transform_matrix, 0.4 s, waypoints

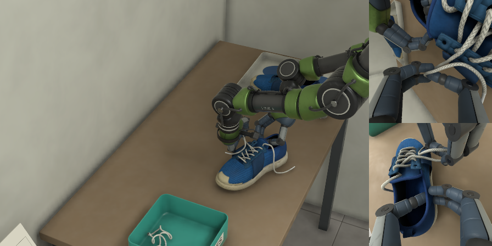R 486 13 54, 37 55 -75, 82 -57 -1, 1, tips 0 -10 128, 12 5 128, -12 10 132. L 550 28 77, 1 -75 -67, 5 67 -74, 0, tips 0 2 126, 12 -2 128, -12 -4 129. Base. Camera 22 1438 1213, 37 -72 -59, -89 -45 -1
right matrix: 0.433 0.820 0.374 0.486 0.608 -0.572 0.551 0.013 0.665 -0.012 -0.746 0.054; gripper: 0.001; thumb: 0.000 -0.010 0.128; index: 0.012 0.005 0.128; middle: -0.012 0.010 0.132
left matrix: -0.999 0.053 0.009 0.550 0.028 0.666 -0.746 0.028 -0.045 -0.744 -0.666 0.077; gripper: 0.000; thumb: 0.000 0.002 0.126; index: 0.012 -0.002 0.128; middle: -0.012 -0.004 0.129
base: 0.000 0.000 0.000

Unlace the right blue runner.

right matrix: 0.414 0.827 0.380 0.483 0.614 -0.562 0.554 0.014 0.672 0.004 -0.741 0.047; gripper: 0.000; thumb: 0.000 0.004 0.118; index: 0.012 -0.005 0.124; middle: -0.012 -0.006 0.122
left matrix: -0.998 -0.065 -0.011 0.540 -0.032 0.623 -0.781 0.021 0.058 -0.779 -0.624 0.084; thumb: 0.000 -0.006 0.122; index: 0.012 0.003 0.126; middle: -0.012 0.005 0.125
